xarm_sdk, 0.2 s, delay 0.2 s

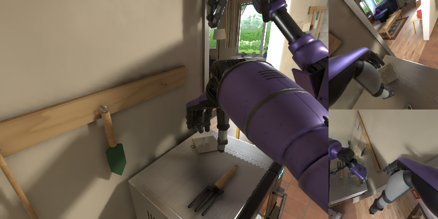R 509 -241 504, 0 0 -100, 100 0 0, 168, tips 26 -19 216, 37 182 218, 7 183 219, -22 184 213, -49 181 180. L 638 -103 67, 0 2 -100, -23 97 2, 124, tips 26 -7 217, 37 -157 220, 7 -157 219, -22 -158 213, -48 -160 190. Camera 792 539 501, 5 -91 -42, -100 -2 -9
right.set_servo_cartesian([509.3, -241.2, 503.8, 180.0, 0.2, 89.8])
right.set_gripper_position(850)
right.move_thumb(26.1, -18.5, 216.2)
right.move_index(36.9, 182.3, 218.3)
right.move_middle(6.9, 183.1, 219.3)
right.move_ring(-21.9, 183.8, 212.8)
right.move_little(-49.1, 180.7, 180.0)
left.set_servo_cartesian([638.2, -103.2, 66.7, 179.1, 0.0, -167.0])
left.set_gripper_position(627)
left.move_thumb(26.0, -6.9, 217.4)
left.move_index(36.7, -156.9, 219.5)
left.move_middle(6.7, -157.2, 219.1)
left.move_ring(-21.7, -157.8, 212.7)
left.move_little(-47.7, -160.1, 189.7)

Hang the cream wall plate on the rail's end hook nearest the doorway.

right.set_servo_cartesian([509.2, -240.8, 503.9, 180.0, 0.1, 89.9])
left.set_servo_cartesian([638.7, -131.8, 53.0, 180.0, 0.1, -170.6])
left.set_gripper_position(629)
left.move_thumb(26.1, -6.0, 218.0)
left.move_index(36.7, -157.5, 219.7)
left.move_middle(6.7, -157.0, 219.1)
left.move_ring(-21.7, -158.0, 212.7)
left.move_little(-48.0, -161.6, 189.4)
